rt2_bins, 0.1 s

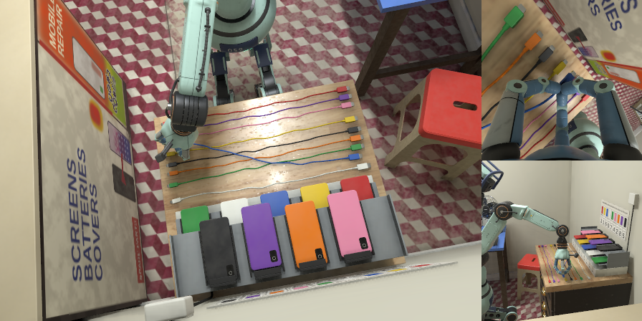R 481 -238 31, -5 -34 -94, -94 -29 16, 1, tips 0 -10 133, 7 3 131, -6 4 134. Base. Camera 867 -41 1054, -28 -2 -96, 17 98 -7

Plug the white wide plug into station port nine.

0 127 128 122 128 127 127 255 128 127 129 129 129 130 127 129 130 128 128 128
